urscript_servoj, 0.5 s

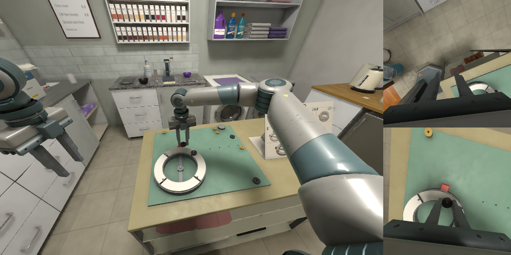R joints 98 25 -102 92 -83 81 65, 642 -108 934, -1 -1 -100, 0 -100 1, 31. L joints 116 55 -95 123 -69 95 -41, 471 273 1091, 0 0 -100, 94 -34 0, 44. Torso joints 677. Base. Camera 140 -22 1417, 78 -21 -60, -26 -97 0
servoj([1.7161, 0.4445, -1.7863, 1.6000, -1.4433, 1.4209, 1.1337]) # right
rq_move(192) # right
servoj([2.0266, 0.9613, -1.6637, 2.1550, -1.2040, 1.6617, -0.7181]) # left
rq_move(168) # left
set_torso([0.677])
set_base([0.000, 0.000, 0.0000])

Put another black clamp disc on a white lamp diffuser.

servoj([1.7028, 0.2535, -1.7890, 1.5356, -1.4341, 1.3918, 1.2581]) # right
rq_move(212) # right
servoj([2.0283, 0.9600, -1.6626, 2.1542, -1.2017, 1.6626, -0.7172]) # left
set_torso([0.676])
set_base([0.000, 0.000, 0.0003])
